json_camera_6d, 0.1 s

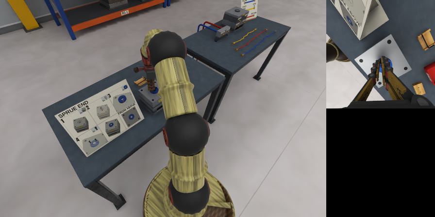R -76 -130 1043, 0 61 79, -18 -78 60, 5. Camera 910, 0 -62 -79
{"arm": {"position": [-0.076, -0.130, 1.043], "rotation": [-0.983, 0.145, -0.112, -0.183, -0.780, 0.598], "gripper": 0.005}}

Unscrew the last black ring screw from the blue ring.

{"arm": {"position": [-0.075, -0.130, 1.043], "rotation": [-0.769, 0.506, -0.391, -0.639, -0.610, 0.468], "gripper": 0.000}}
